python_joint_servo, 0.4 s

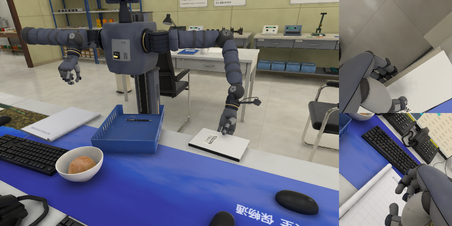R joints 100 42 -93 142 -119 85 -91, 395 -86 193, 0 0 -100, 98 21 0, 9, tips 17 30 106, 18 64 107, 6 43 74, -10 40 66, -21 39 59. L joints 85 120 -126 95 141 -24 105, 285 636 6, 96 -11 -26, 26 -3 97, 34, tips 15 -22 124, 21 -71 126, 4 -71 125, -12 -72 122, -27 -74 109. Torso joints 621. Camera 1090 787 510, -80 -41 -44, -44 90 -3
right.servo_j([1.742, 0.741, -1.616, 2.470, -2.084, 1.489, -1.582])
right.gripper.move(0.009)
right.move_thumb(0.017, 0.030, 0.106)
right.move_index(0.018, 0.064, 0.107)
right.move_middle(0.006, 0.043, 0.074)
right.move_ring(-0.010, 0.040, 0.066)
right.move_little(-0.021, 0.039, 0.059)
left.servo_j([1.482, 2.089, -2.205, 1.654, 2.461, -0.426, 1.828])
left.gripper.move(0.034)
left.move_thumb(0.015, -0.022, 0.124)
left.move_index(0.021, -0.071, 0.126)
left.move_middle(0.004, -0.071, 0.125)
left.move_ring(-0.012, -0.072, 0.122)
left.move_little(-0.027, -0.074, 0.109)
torso.move(0.621)

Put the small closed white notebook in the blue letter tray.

right.move_thumb(0.017, 0.029, 0.106)
right.move_little(-0.022, 0.040, 0.059)
left.servo_j([1.483, 2.088, -2.206, 1.652, 2.461, -0.427, 1.828])
left.gripper.move(0.020)
left.move_thumb(0.015, -0.029, 0.124)
left.move_index(0.021, -0.061, 0.126)
left.move_middle(0.004, -0.064, 0.125)
left.move_ring(-0.012, -0.062, 0.122)
left.move_little(-0.028, -0.066, 0.109)
